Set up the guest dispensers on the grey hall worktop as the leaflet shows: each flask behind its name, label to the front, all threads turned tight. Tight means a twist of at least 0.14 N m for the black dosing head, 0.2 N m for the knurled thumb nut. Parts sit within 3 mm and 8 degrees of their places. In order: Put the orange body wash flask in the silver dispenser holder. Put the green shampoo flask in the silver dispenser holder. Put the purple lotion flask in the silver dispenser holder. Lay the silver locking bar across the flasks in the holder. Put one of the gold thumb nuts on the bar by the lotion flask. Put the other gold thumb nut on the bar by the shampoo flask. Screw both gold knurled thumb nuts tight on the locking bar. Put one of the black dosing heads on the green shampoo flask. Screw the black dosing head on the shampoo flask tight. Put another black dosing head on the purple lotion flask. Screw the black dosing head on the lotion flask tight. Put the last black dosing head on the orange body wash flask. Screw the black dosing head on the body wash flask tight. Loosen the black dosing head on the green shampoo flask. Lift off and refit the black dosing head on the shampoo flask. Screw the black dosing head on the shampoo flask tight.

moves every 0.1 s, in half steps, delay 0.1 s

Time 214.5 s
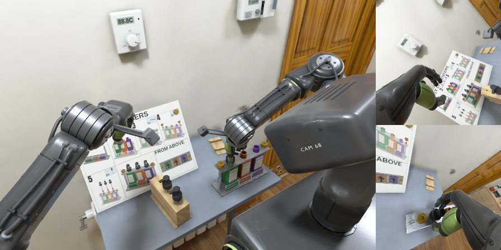C535 R531643401501600500500500600041t515519624i524576625m506575624r490541559l478540554e600571406 L452590370478590538485535408031t515476624i524430625m506430625r490460566l479461560e425587270

R504496500500400502500i500499500l500500503e610536502
R502498500500400502500r500500504
R502498500500404502500l500500502
R502496500500412504500r500500502l500500501e576532485
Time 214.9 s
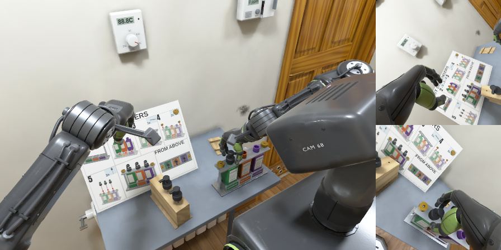C535 R531643401501600500432501573042t515518625i524575625m506576625r490540564l478540558e622579406 L452589370478590538485535408031t515476624i524430625m506430625r490460566l479461560e425587270

R502496500500418504500i500501500
R500496500500422504500l501499501
R500496502500428502500
R500498502500428502500
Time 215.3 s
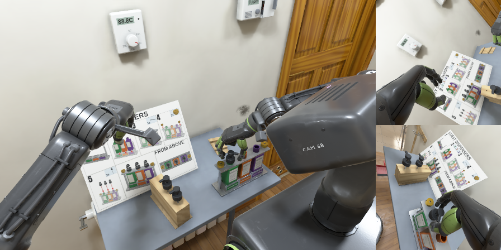C535 R531643401501600500402501520043t515518625i524576625m506576625r490540566l479539559e630585404 L452589370478590538485535408031t515476624i524430625m506430625r490460566l479461560e425588270

R500498500500424502500e492558517
R502498500502422502500t500502500i500499500m501499500e476578524
R502502502500416500500t500512500i500488500m501488500
R502506500500406500500t500511500
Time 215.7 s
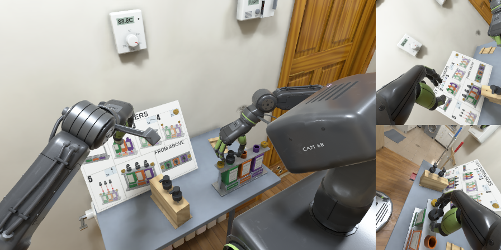C535 R531643402500600500407500463041t515520625i524575625m506575625r490540566l479539559e626597408 L452590370478590538485535408031t515476624i524430625m506430625r490460566l479461560e425587270

R500508498500416502500t500504500i500499500m500499500
R500512498500438502500t500508497i499497498m499498498r500500498l500500499
R502510498502464500500t501519494i498493498m499494497r500500497l500500497
R504506498t502524491i498489497m500491496
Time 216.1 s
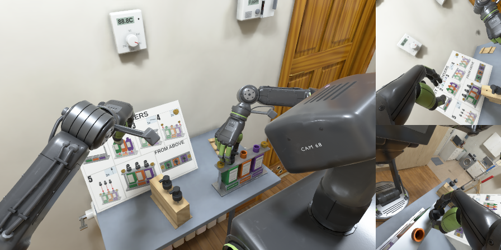C535 R531645402500600499440499420026t516527624i524569625m506567624r490540565l479539559e616601412 L452590370478590538485535408031t515476624i524430625m506430625r490460566l479461560e425587270

Rt502522492m500492497r500500497l501501497
Rt502522493i499488497m500490497r500500497
Rt501522493l501501498
R502502496500510500500r500500497l500500498
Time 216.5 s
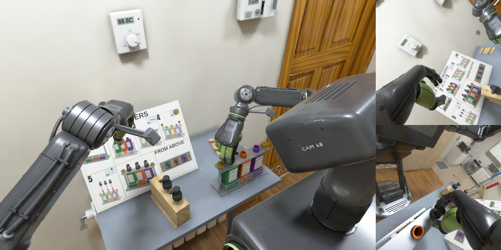C535 R531645402500600500442499418024t516529624i523568625m506567624r491540561l479540555e615601412 L452589370478590538485535408031t515476624i524430625m506430625r490460566l479461560e425587269

R504502496500528500500l500500498
R504502496502554498500m500491497r499501497l500500498
R504502496502582498500
R504502496500592498500e560474478
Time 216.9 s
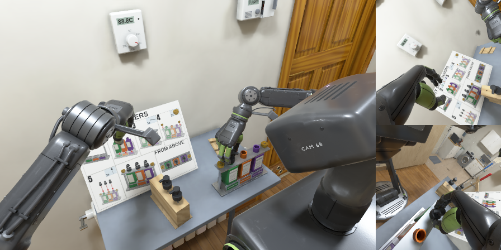C535 R531645402500600500421500439024t513528624i524567625m506567624r490541558l479540553e624600409 L452589370478590538485535408031t515476624i524430625m506430625r490460566l479461560e425587269

R502504496500588500500t505523492r500501499l500501499
R502504496500582500500
R502504496500580500500
R503504494500578500500r500501499
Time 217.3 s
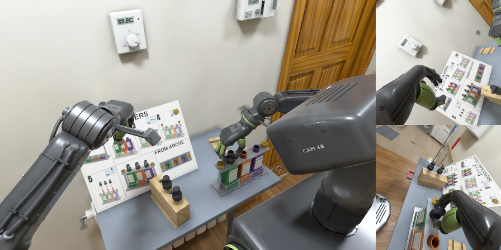C535 R531645402500600500400500499024t514529624i524568625m506567624r490542557l478541552e631595406 L452589370478590538485535408031t515476624i524430625m506430625r490460566l479461560e425588270

R503504494500580500500e483496506
R501504494500584498500
R501506494500590498500
R501506494500594500500e418478520
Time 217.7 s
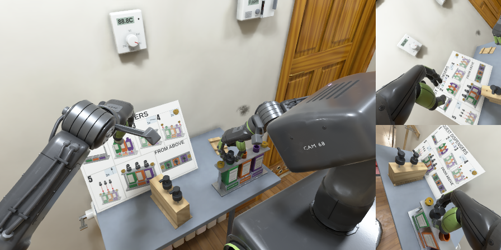C535 R532645402501600500418501557024t514529624i524568625m506567624r490542556l478541551e624593409 L452589370478590538485535408031t515476624i524430625m506430625r490460566l479461560e425587269

R500504496500600500500
R500504496500602498500
R498506496500602498500e381472507
R498506498500600498500e387438487
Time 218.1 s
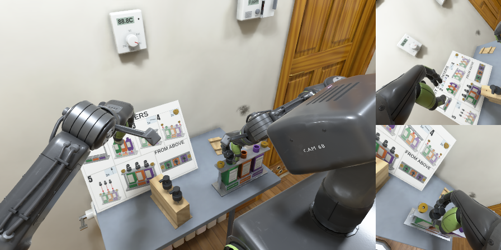C535 R531645401500600499478501598024t514529624i524568625m506567624r490542556l478541551e602587412 L452589370478590538485535408031t515476624i524430625m506430625r490460566l479461560e425587270

R500504498500594498500t503515496i499493498m500494498e402418473
R500504498502572500500t501504499i500499500m500499500e429428469
R500502500502542500500t500499500i500502500m500501500e456444472
R502498500500502500500t501496500i500503500m500503500e492462481
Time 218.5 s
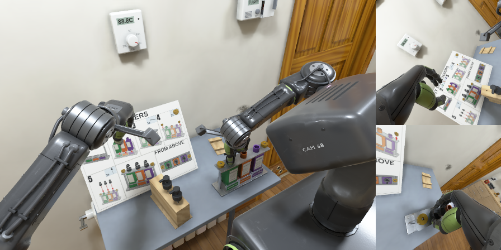C535 R531645401500600500537500593025t513528624i524568625m506568624r490542556l478541551e586572406 L452589370478590538485535408031t515476624i524430625m506430625r490460566l479461560e425587270

R504492500500466502500t501492500i500507500m500506500r500500501l500500501e527476492
R504488500500432502500t502490501i500508501m500508501r500500503
R506488501500410502500t501494501i500504501m500505501r500499503l500498505
R506492499500400502500r500498507l500499503
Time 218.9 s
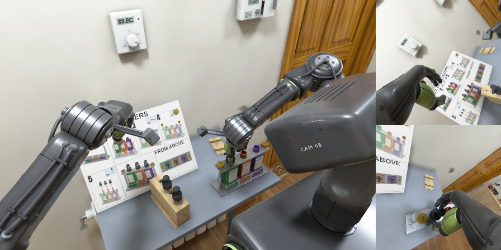C535 R531644401501600499504500600042t515519624i524576625m506575625r490542558l478541552e598570406 L452590370478590538485535408031t515476624i524430625m506430625r490460566l479461560e425587270

R504496498500398502500r500499505l501497504
R502498498500400502500l501499503
R502496500500402504500r500500502
R502496500500410504500r500500502l500500502e584532486
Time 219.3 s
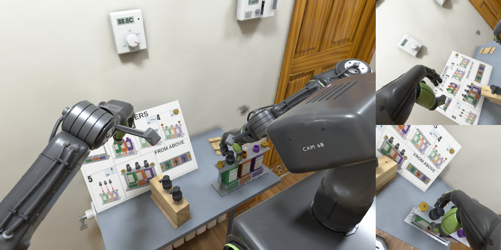C535 R531643401501600500434501575043t515518625i524576626m506576625r490541564l479539558e621579406 L452589370478590538485535408031t515476624i524430625m506430625r490460566l479461560e425587269

R502496500500416504500
R500496500500422504500l500500501
R500496502500426504500
R500498502500428502500
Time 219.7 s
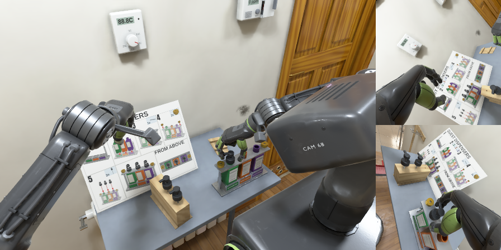C535 R531643401501600500403501523043t515518625i524576626m506576625r490541566l479539559e630584404 L452589370478590538485535408031t515476624i524430625m506430625r490460566l479461560e425587269

R502498500502426502500e495552514
R502498500502422502500e480576522
R502502500500416500500t500511500i500488500m500490500e468570525
R502504500500408500500t500512500m500488500
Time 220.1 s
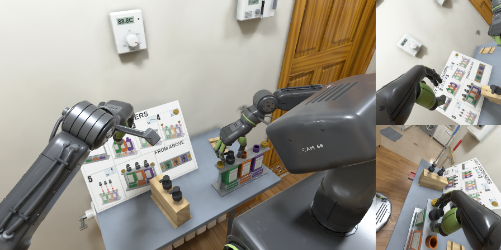C535 R531643402501600500406501466042t515518625i524575626m506576625r490541566l479539559e626597408 L452589370478590538485535408031t515476624i524430625m506430625r490460566l479461560e425587270

R500508500500412502500t500503499i500498499m500499500
R500512498500434502500t501508497i499496498m500498498r500500499l500501499
R502510498502468500500t501517494i499491497m500494497r500500497l501501498
R504506498502506498500t502524492i498487497m500491497l501501497
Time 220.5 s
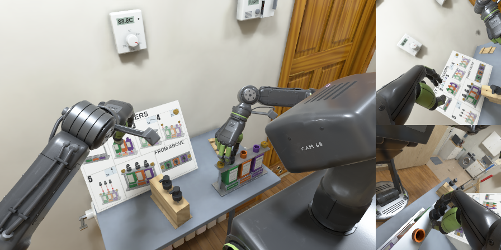C535 R531645402500600499438499422026t516527624i524568625m506567624r490541565l478539559e617602412 L452590370478590538485535408031t515476624i524430625m506430625r490460566l479461560e425587269

R504504496502544498500r500500497
R504504496500576498500r500500497l500500498e554482483
R504504498500590500500r500500497l500500498
R504504498500590500500r500500497l500500498
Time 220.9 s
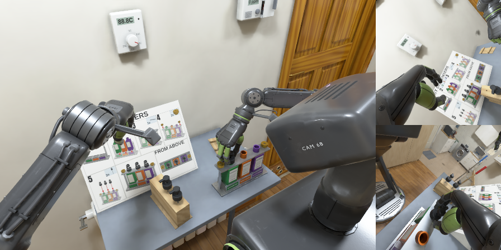C535 R531645402501600500413500451024t513528623i523567625m506567624r490541561l479540555e626598408 L452589370478590538485535408031t515476624i524430625m506430625r490460566l479461560e425587269

R502504496500584500500r500500497l500501498
R502504496500580500500
R502504496500578498500t505522493r500501498l500501498
R502504496500580498500
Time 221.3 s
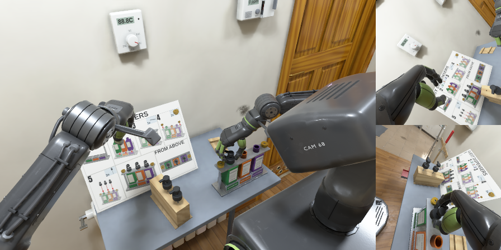C535 R531645402500600499401500511024t514528623i523567625m506567624r490541558l479541553e631594406 L452589370478590538485535408031t515476624i524430625m506430625r490460566l479461560e425587269

R503504494500584498500
R503506494502588498500r499501499l500501499
R500506496502594498500
R500506496500598500500
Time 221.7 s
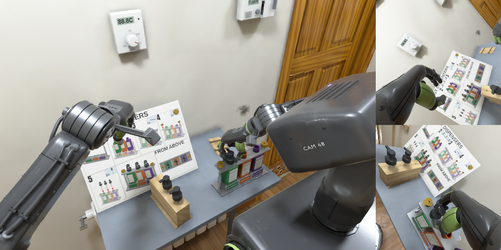C535 R531645401501600500427501568024t514528623i523568625m506567624r490542557l478542551e620591410 L452589370478590538485535408031t515476624i524430625m506430625r490460566l479461560e425587270

R500506496500600500500e390478516
R500506496500602498500e381472507
R500506496500602498500e384446491
R500506498500598498500t503517495i499491497m500494498r500501499e396420474
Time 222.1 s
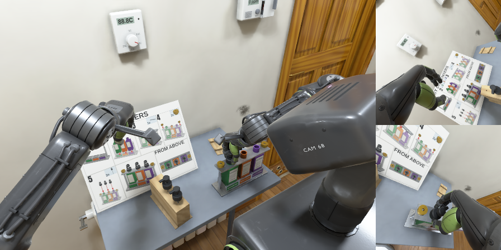C535 R531645401500600499493501600024t514528623i523568625m506567624r490542556l478542551e597584411 L452590370478590538485535408031t515476624i524430625m506430625r490460566l479461560e425587270

R500504498502576498500t501506499i500497500m500498500r500501500e422434473
R502502500502548498500t500499500i500501500m500501500r500499500
R504498500500510500500t501497500i500503500m500502500r500499500
R504492500500474502500t501495500i500505500m500504500
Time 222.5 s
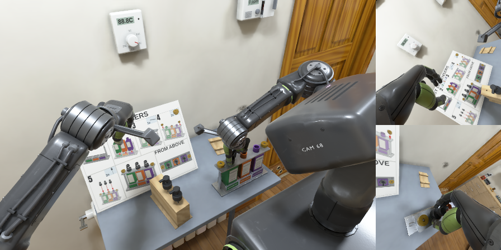C535 R531645401501600500539500592027t513527623i524569625m506568624r490542556l478542551e587575408 L452590370478590538485535408031t515476624i524430625m506430625r490460566l479461560e425587270

R504488500500440502500t502491500i500507500m500508500r500499504l501498502e552488501
R504488498500416502500t501493501i500505500m500506501l500499503e578494501
R504492498500406502500i500502500m500503501r500499507l501498505e596508503
R504496498500404502500l500499503e604522502
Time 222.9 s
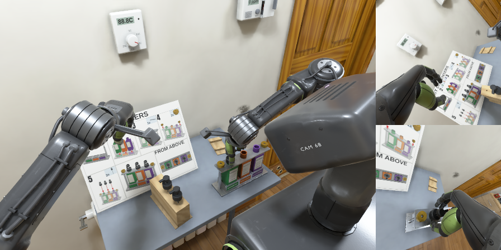C535 R531644401501600499491501600042t515518624i524576625m506576625r490541560l478541554e602575408 L452590370478590538485535408031t515476624i524430625m506430625r490460566l479461560e425588270

R504498500500404502500r500500504
R504500500500406504500r500500502l500500502e602532487
R502498500500410504500r500500502
R502496500500412504500t500504500i500497500m500497500l501499503
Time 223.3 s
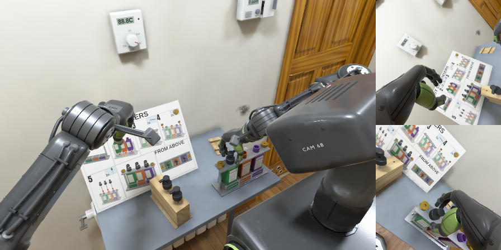C535 R531644401501600500428501569043t515518624i524576625m506576625r490540565l478540557e623581406 L452590370478590538485535408031t515476624i524430625m506430625r490460566l479461560e425588270

R502498500500418504500t500512500i500489500m500489500
R502500500500424504500t500506500i500494500m500494500
R500504500500432502500t500501500i500499500m500499500
R500508500500444502500t500502500i500499500m500499500
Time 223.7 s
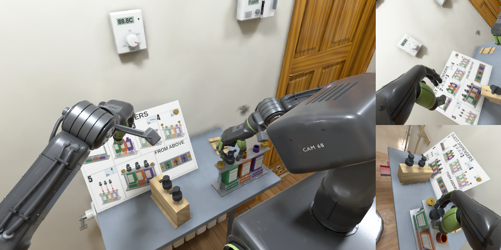C535 R531644401500600500401500516029t515526624i524569625m506569625r490540566l479539559e630587405 L452589370478590538485535408031t515476624i524430625m506430625r490460566l479461560e425587270

R502510500500458502500t501511498i499494499m500494499r500500499l500501499e495516506
R504510496500478500500t502521494i499490498m500490497r500500497l500500498e496508504
Rt502525491i499487496m500489495l501500497e496500502
Rm500490496r500500497l501501497
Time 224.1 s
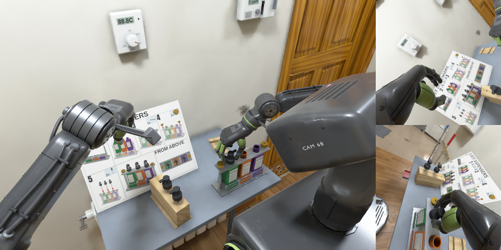C535 R531645402499600500400499491024t515528624i523568625m506566625r490540564l479539558e630589405 L452589370478590538485535408031t515476624i524430625m506430625r490460566l479461560e425587270

Ri499486496m500489496r500500497l501501497
R503504494500506498500r500500497
R503504494500520498500r500500497l500500498
R503504494498538498500
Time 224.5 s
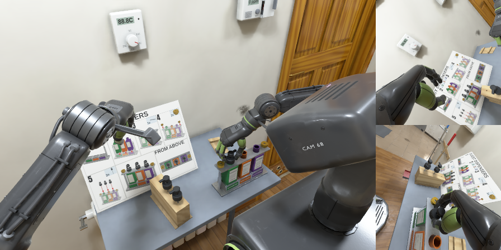C535 R531645402500600500400500495023t514528624i524567625m506566624r490540561l479540554e630588405 L452589370478590538485535408031t515476624i524430625m506430625r490460566l479461560e425587269

R505506494498556498500t505524493r500501497l500500498
R505506494500566498500e489506505
R503506494500574498500e476526516
R502506496498584498500t506524492i497487497m499489496r500501499l500501499e455540526
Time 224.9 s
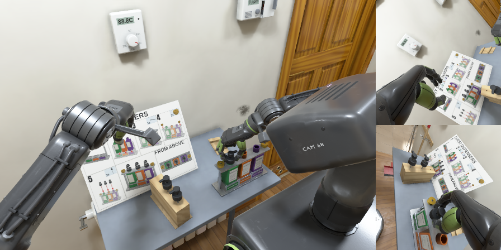C535 R531645402500600500407500536024t513528624i525567625m507566624r490541558l479540552e629589406 L452590370478590538485535408031t515476624i524430625m506430625r490460566l479461560e425588270

R502506496498592498500e429530530
R500506496500580500500
R500506496502556500500t506524492i498486496r499501499l500501499
R502506496500532498500
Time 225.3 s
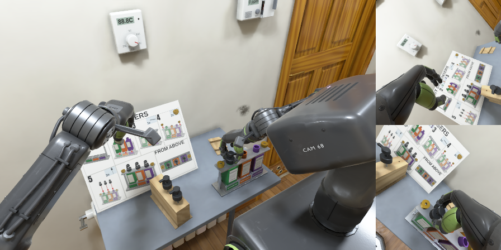C535 R531645401499600500443500582024t513528624i524567625m506566624r490542557l478541551e616592411 L452589370478590538485535408031t515476624i524430625m506430625r490460566l479461560e425588270

hold
R502506498
R502506498500502500500
hold
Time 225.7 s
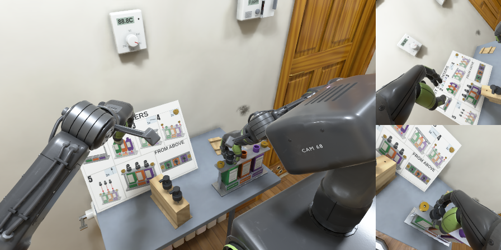C535 R531645401500600500451500587024t514528624i524566625m506566624r490542556l478542551e614591411 L452589370478590538485535408031t515476624i524430625m506430625r490460566l479461560e425588270

Rt508526491i498486496m500488496r500501500
R502506498500514498500t508529489i497484495m500487495
R502506498500532500500
R502506498500540500500
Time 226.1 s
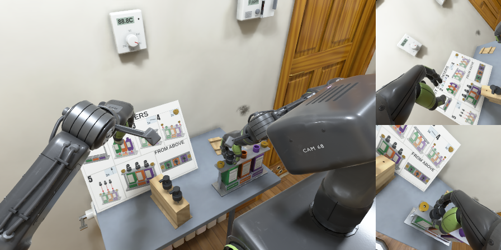C535 R531645401500600500457500590023t514528624i524567625m506566624r490543556l478542551e611591412 L452589370478590538485535408031t515476624i524430625m506430625r490460566l479461560e425588270

R502506498500542498500
R502506498498542498500
R502506498498540500500t510530489e454488500
R504506498500528500500
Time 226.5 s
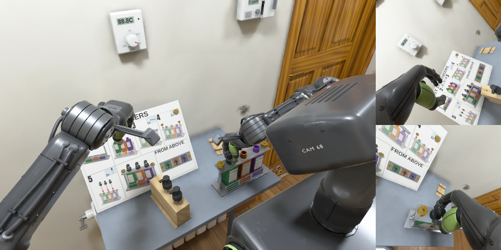C535 R531645401500600500485500599023t512528624i523566625m507566624r490543556l478542551e601589412 L452590370478590538485535408031t515476624i524430625m506430625r490460566l479461560e425587270

R504506498500514500500
hold
Rt513530488m499486495
hold
